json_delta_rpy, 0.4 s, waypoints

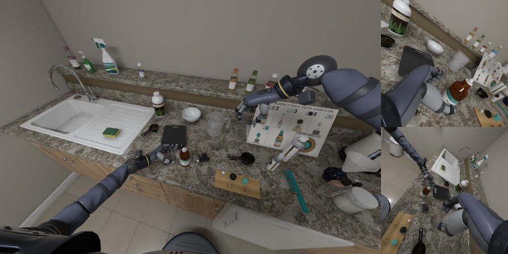R 518 -156 1292, 0 0 -100, 29 96 0, 30, tips 15 25 124, 23 69 125, 7 70 125, -10 40 66, -22 39 60. L 511 154 1009, 10 -95 -31, -99 -11 0, 84, tips 15 3 124, 21 -96 126, 4 -96 125, -12 -97 122, -28 -95 107. Base. Head 8 45. Camera 131 11 1615, 70 10 -71, 14 -99 0

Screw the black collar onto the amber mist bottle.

{"right": {"position": {"x": -0.2, "y": 0.2, "z": 0.0}, "thumb": {"thumb_x": 0.1, "thumb_y": 0.2, "thumb_z": 0.0}, "middle": {"middle_x": 0.0, "middle_y": 0.2, "middle_z": -0.3}, "ring": {"ring_x": -0.1, "ring_y": 0.2, "ring_z": -0.6}, "little": {"little_x": 0.2, "little_y": -0.1, "little_z": 0.0}}, "left": {"position": {"x": 0.8, "y": -5.0, "z": -2.5}, "thumb": {"thumb_x": 0.1, "thumb_y": -0.3, "thumb_z": 0.8}, "ring": {"ring_x": 0.0, "ring_y": -0.4, "ring_z": 0.0}, "little": {"little_x": 0.2, "little_y": -2.4, "little_z": -1.2}}, "head": {"pan": -0.1, "tilt": 0.0}}
